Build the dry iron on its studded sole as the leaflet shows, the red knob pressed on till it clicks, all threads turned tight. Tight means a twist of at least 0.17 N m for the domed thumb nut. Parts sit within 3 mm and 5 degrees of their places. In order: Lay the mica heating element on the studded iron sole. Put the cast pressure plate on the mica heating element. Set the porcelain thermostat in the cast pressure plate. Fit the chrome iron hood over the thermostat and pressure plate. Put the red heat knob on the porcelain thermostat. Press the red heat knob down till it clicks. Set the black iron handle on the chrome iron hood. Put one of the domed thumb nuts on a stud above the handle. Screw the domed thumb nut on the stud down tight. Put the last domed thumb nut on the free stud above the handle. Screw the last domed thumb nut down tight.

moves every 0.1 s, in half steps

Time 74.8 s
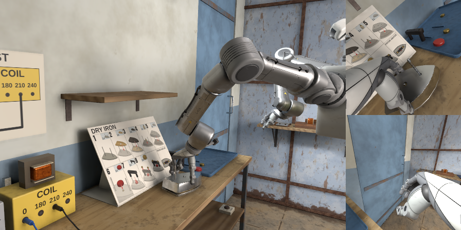C507 R636560628452579538527472592032t515527634i526575635m507575636r489543571e662463634 L514598511501600500568500426093t510503634i526395636m506394635r489454560e549483439

Lt499470501
Lt499470501
Lt499470501
L503504497502500501500t499470501i499513502
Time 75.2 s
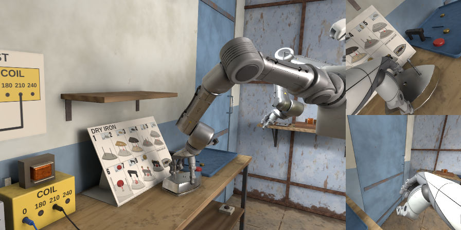C507 R636560628452579538527472592032t515527634i526575635m507575636r489543571e662463634 L514598511501600501568500426093t510504634i526395636m506394635r489454560e549483439

L504498495506500502500t499470501
L504494495506500502500t499470501
L503494497t499470500
L503496499t499471500
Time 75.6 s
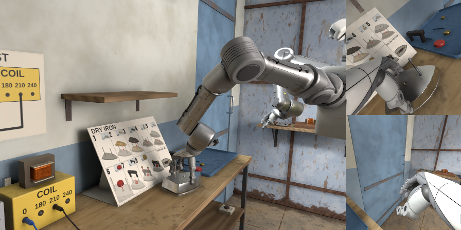C507 R636560628452579538527472592032t515527634i526575635m507575636r489543571e662463634 L514598511500600504568502426092t510503634i526395636m507394635r489454560e550482437

L504500501t499471500
L504504501t498471500
L504504499t498471501
L503502499t498471501
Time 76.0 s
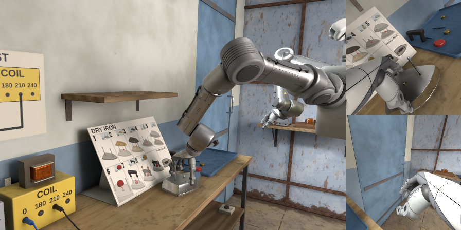C507 R636560628452579538527472592032t515527634i526575635m507575636r489543571e662463634 L514599511500600504568503426092t510503634i526395636m507394636r489454560e549483437

Lt498471501
Lt498471500
Lt498471500
Lt498471500
L504500499t498471500
Lt498471500
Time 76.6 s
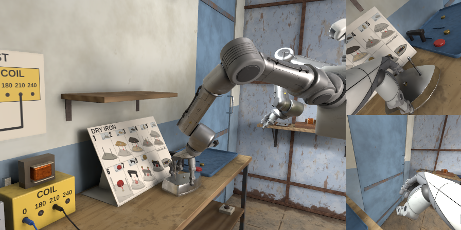C507 R636560628452579538527472592032t515527634i526575635m507575636r489543571e662463634 L514599511500600504568503426092t510502634i526395636m507394636r489454560e549483437

Lt498472500m500515500
Lt499486501i500507501m500507500
Lt500500501i500501500m499500500
Lt500501500i500499500m500499500
hold
L504492499i500499500m500499500
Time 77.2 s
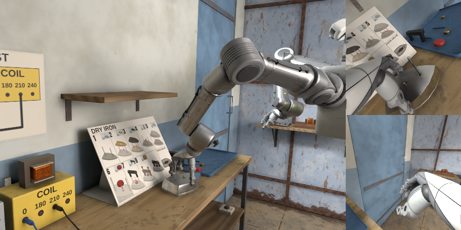C507 R636560628452579538527472592032t515527634i526575635m507575636r489543571e662463634 L514599511500600504568503426096t510505634i526393636m507392635r489454560e549483437

L504478501t500501500m500499500
L504466501t500502500i500498500m500497500
L504462499t499503500r500501504
L504470501t500503500i499498500r500503506
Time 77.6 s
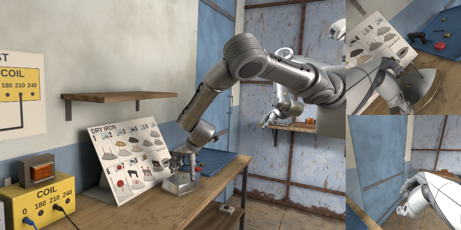C507 R636560628452579538527472592032t515527634i526575635m507575636r489543571e662463634 L514593511500600503568502426101t509507634i526390636m507389635r489454561e551480435

L503486499r500503507
Lt500501500i500499500r500501506
Lt500501500i500498499r500500505
hold
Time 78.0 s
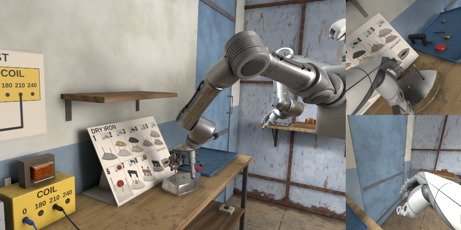C507 R636560628452579538527472592032t515527634i526575635m507575636r489543571e662463634 L514592511500600503568502426103t509509633i526390636m507389635r489457569e552479435

Lr500500502
Li500499500
hold
hold
